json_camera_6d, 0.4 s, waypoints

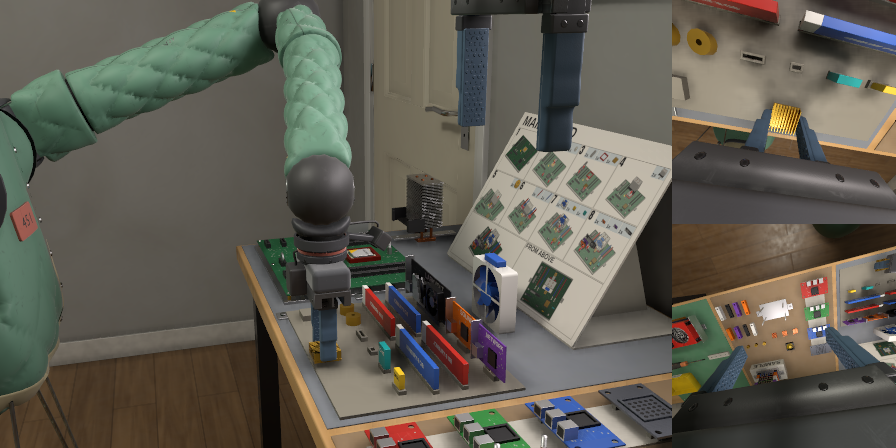R 124 -74 512, 2 96 28, -26 -26 93, 110. L -15 158 941, 2 96 27, 24 26 -93, 35. Base. Camera 435, -2 -96 -28
{"right": {"position": [0.124, -0.074, 0.512], "rotation": [-0.965, 0.088, -0.247, -0.262, -0.264, 0.928], "gripper": 0.110}, "left": {"position": [-0.015, 0.158, 0.941], "rotation": [0.970, -0.084, 0.226, 0.241, 0.260, -0.935], "gripper": 0.035}, "base": [0.000, 0.000, 0.000]}

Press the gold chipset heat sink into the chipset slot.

{"right": {"position": [0.123, -0.075, 0.513], "rotation": [-0.965, 0.089, -0.247, -0.262, -0.264, 0.928], "gripper": 0.110}, "left": {"position": [-0.022, 0.117, 1.000], "rotation": [0.970, -0.084, 0.227, 0.241, 0.260, -0.935], "gripper": 0.025}, "base": [0.000, 0.000, 0.000]}
